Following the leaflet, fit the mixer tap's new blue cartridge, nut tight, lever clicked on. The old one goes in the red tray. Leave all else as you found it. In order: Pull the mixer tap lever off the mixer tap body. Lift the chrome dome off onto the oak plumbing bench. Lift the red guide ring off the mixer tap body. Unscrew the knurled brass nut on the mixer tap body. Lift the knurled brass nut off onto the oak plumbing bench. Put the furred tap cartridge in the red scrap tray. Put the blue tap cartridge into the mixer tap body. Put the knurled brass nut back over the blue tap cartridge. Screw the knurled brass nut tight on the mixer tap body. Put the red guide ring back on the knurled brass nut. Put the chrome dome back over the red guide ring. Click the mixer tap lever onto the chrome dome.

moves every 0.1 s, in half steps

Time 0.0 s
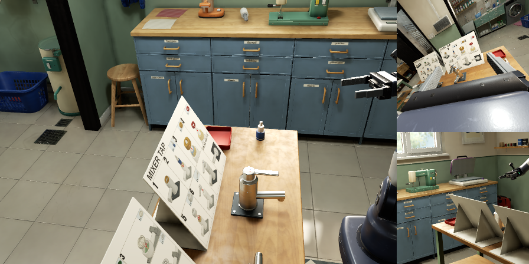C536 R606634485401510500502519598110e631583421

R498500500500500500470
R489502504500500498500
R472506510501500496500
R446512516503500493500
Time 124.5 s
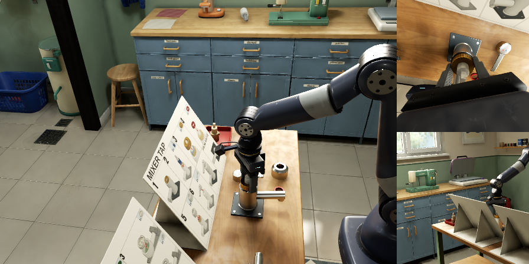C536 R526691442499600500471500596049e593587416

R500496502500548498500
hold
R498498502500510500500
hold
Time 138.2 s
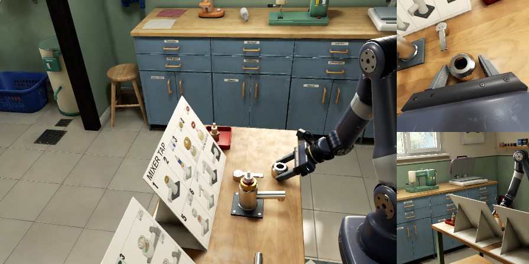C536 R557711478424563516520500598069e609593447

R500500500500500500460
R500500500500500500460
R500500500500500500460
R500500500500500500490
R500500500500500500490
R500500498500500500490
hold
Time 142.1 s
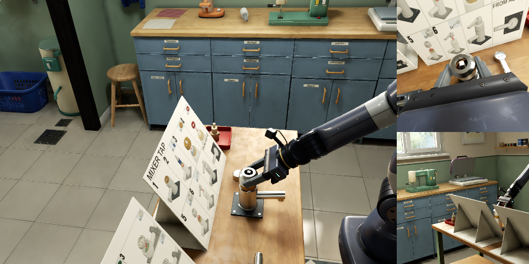C536 R525684442424563516520500598056e616582408

R500524502
R500532502
R502538502498500498500
R500518502
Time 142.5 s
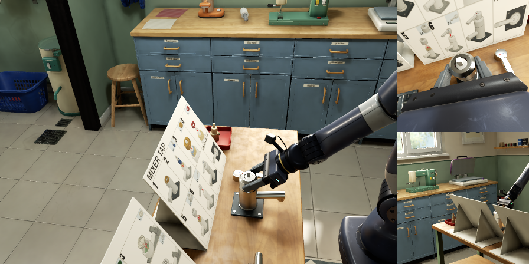C536 R525689443424563516520500598056e611582410

hold
hold
R500504500
R500502500499500496513
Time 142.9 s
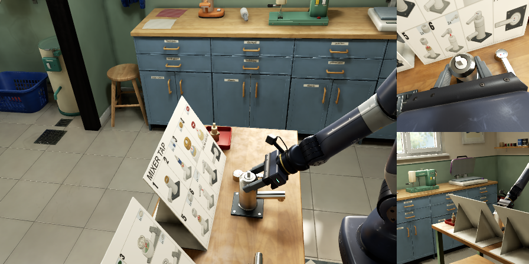C536 R525689442423562515520500598056e611582411

hold
hold
hold
hold
hold
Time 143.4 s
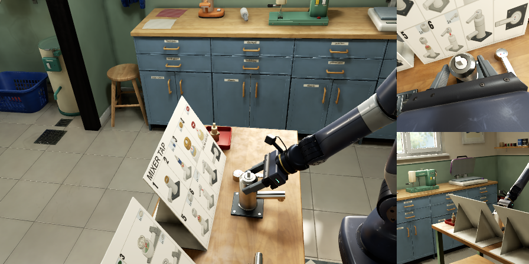C536 R525689443424563515520500598069e611582411

R500484500
R500470500
R502460498
R502458498
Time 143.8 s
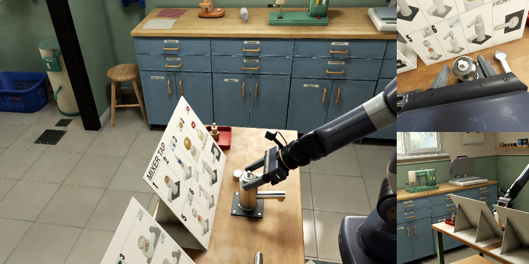C536 R525684442424563515520500598069e616581407

R502454500
R502456502500500498500
R501456506
R499458515500500498491
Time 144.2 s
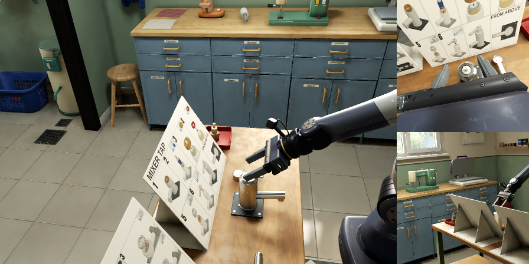C536 R525674443424563516520500598069e625581402

R497470535
R494484557500498498500
R490506578
R488530586500496500500
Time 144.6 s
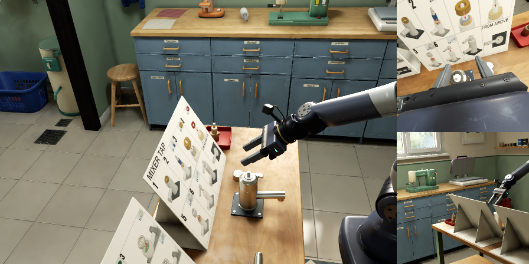C536 R524669452424563515519500598060e621581405

R489552582500496500500
R490568570500498500500
R492582559500498500500
R496588546
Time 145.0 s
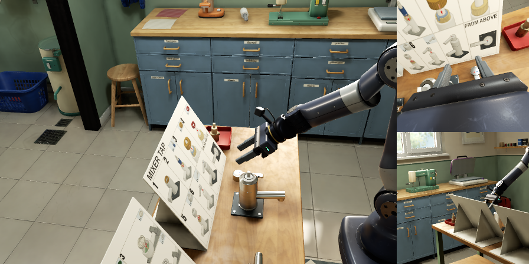C536 R521685470424564512516500599060e605585422

R496584531
R498578519
R500558508
R502532502
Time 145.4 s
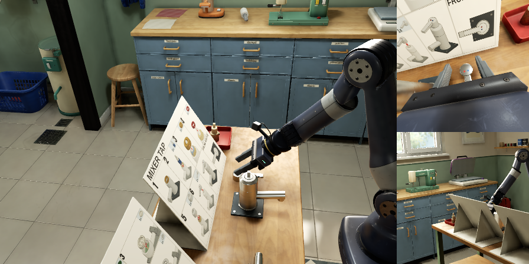C536 R520701475425565512516500599060e594591435

R502514500
hold
hold
hold
hold
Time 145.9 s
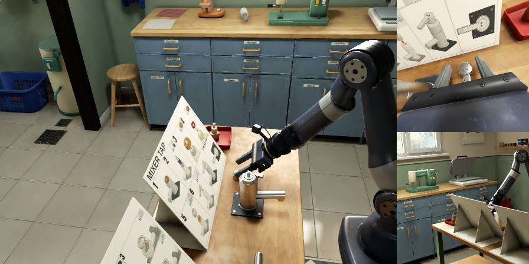C536 R521703475425565512516500599060e593592437

R500510500
R500520500
R500528500
R500528500
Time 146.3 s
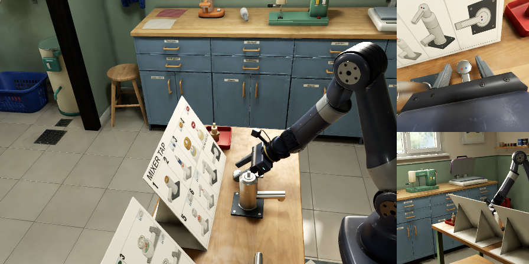C536 R520708475425565512516500599060e591594439

R500524500
R500516500
R500508500
hold
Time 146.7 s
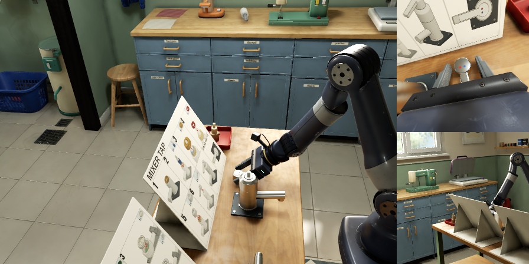C536 R520711475425565512516500599060e589596442

hold
R502498500500500502460
R502498500500500502460
R502500498500500500460
R500500498500500500460
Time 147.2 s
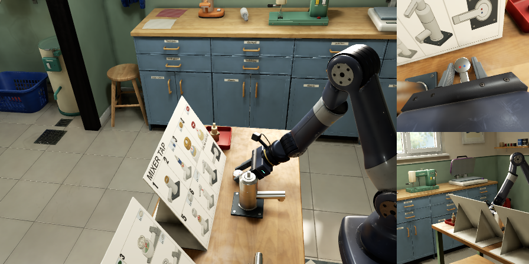C536 R520711475424564512516500599038e589596442

R500500500500500500462
hold
hold
hold
R500484500
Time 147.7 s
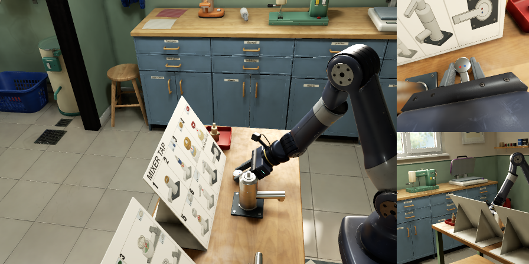C536 R520711475424564512516500599037e589596442

R500464500
R502436498
R503414493
R503402485500500498500
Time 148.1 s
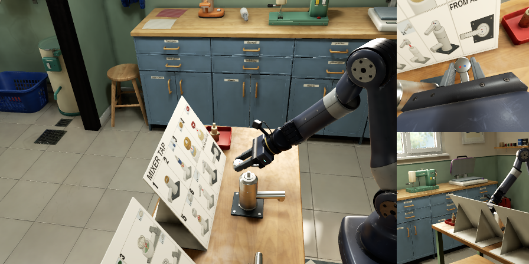C536 R520696474424564512516500599037e596590433

R505404474
R506410462
R508414449
R509426435
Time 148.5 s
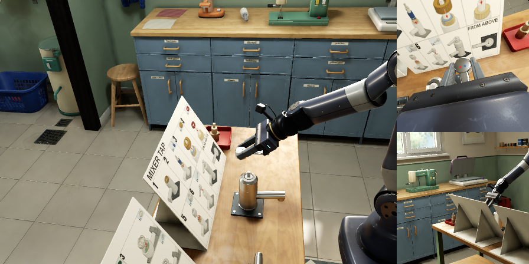C536 R522676465424564513516500599037e610583416

R510440424500500498500
R511462418500502498500
R511480416
R510502432
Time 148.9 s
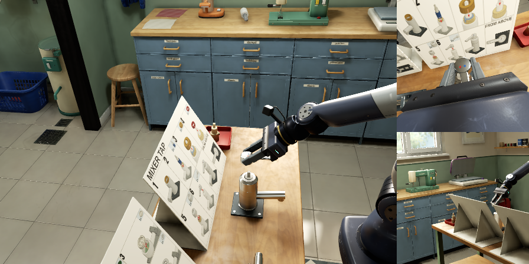C536 R524669447425564514517499598037e624581402

R506518454
R501526475
R500526490
R500514498
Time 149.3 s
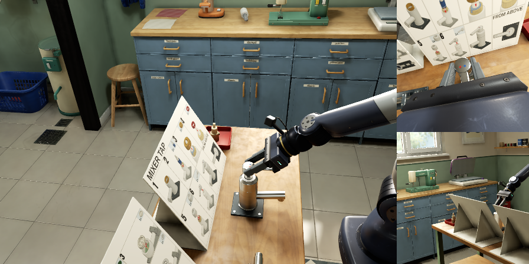C536 R525673442425564513517500599037e625581402

hold
hold
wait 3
R500506502
R500512502
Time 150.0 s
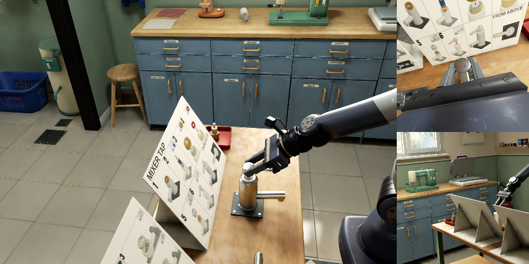C536 R525674442425564514517499598037e624581403

R500516500
R500518498
R500520498
hold
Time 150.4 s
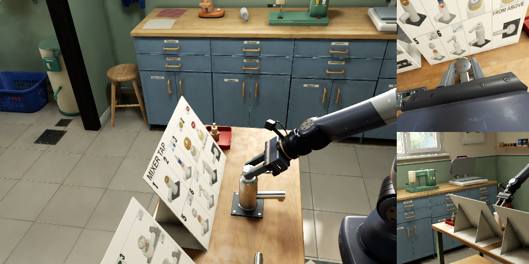C536 R525677443425565514518499598037e622581404

hold
hold
R500508498
R500518500498498502500
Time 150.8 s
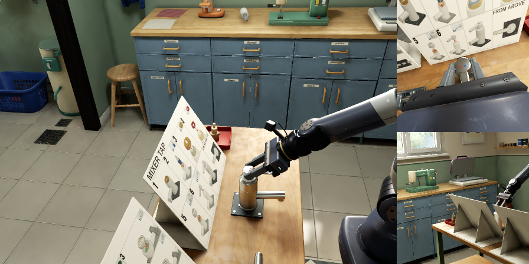C536 R525679443425565514517499598037e622581404

R500520500
R500522500500500500500
R500528500
R498532500
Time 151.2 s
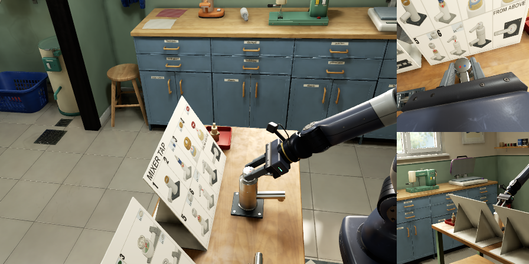C536 R525679443423562513517500599037e620581405

R498534500
hold
hold
hold
R500522500
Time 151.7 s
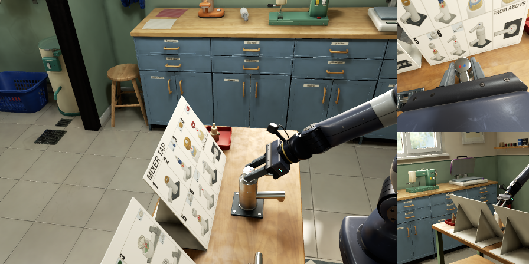C536 R525679443422561513517500599037e619581406

R502514500
R502506500
R504500499
R504498499
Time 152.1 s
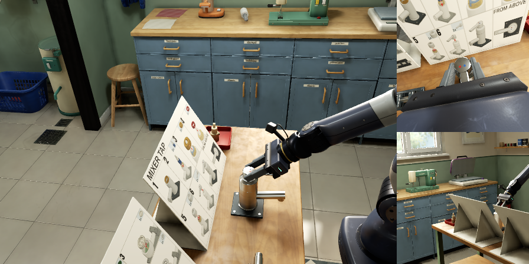C536 R525679443424564513517500599037e621581405

hold
hold
R502498500500500498517
hold
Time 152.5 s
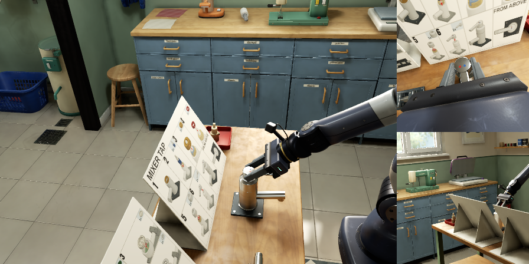C536 R525679443424564513517500599037e620581405

hold
hold
hold
hold
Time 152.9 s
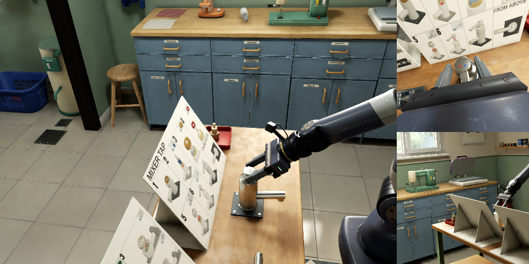C536 R526679443425564513517500599054e621581405

R500488502500500500540
R502472500500500500540
R504458499500500498540
R506446499500502498538
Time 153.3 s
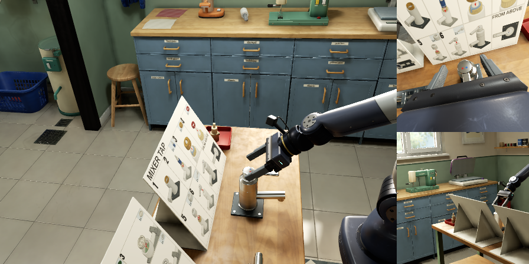C536 R526672442425565513517500599085e626581402

R518436498
R530428496500502502500
R536430494500504502500
R536442494
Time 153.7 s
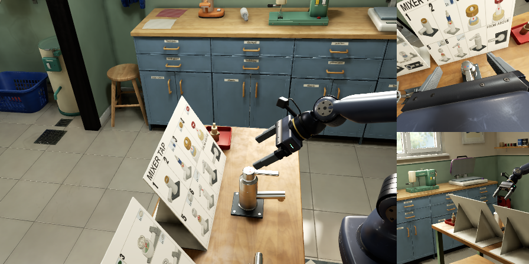C536 R532657441424563515519500598110e640584393

R524464497500502500500
R512482499498502500500
R504494499
hold
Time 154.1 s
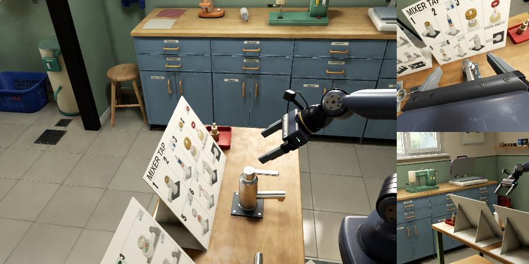C536 R535653441424563515520501598110e645586388

hold
hold
hold
hold
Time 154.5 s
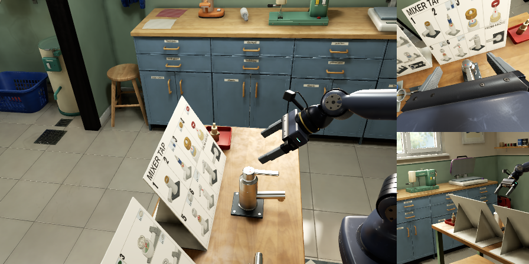C536 R535653441424563515520501598110e645586388

hold
hold
hold
hold
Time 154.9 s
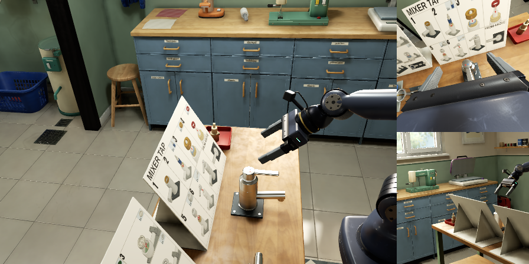C536 R535653441424563515520501598110e645586388

done
